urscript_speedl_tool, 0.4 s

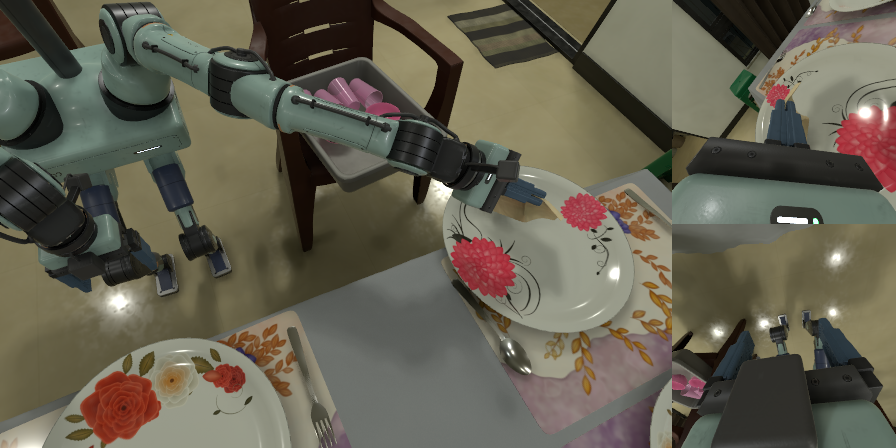R -349 579 237, 0 100 0, -92 0 -39, 94. L 324 482 333, 92 39 -8, -34 68 -65, 2. Camera 1333, 2 87 50, 100 -2 0

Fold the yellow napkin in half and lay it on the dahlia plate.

speedl(in_tool([0.000, 0.000, 0.000, 0.00, 0.00, 0.00]), a=5) # right
rq_move(0) # right
speedl(in_tool([0.006, 0.067, -0.006, 0.02, 0.02, 0.04]), a=5) # left
rq_move(254) # left
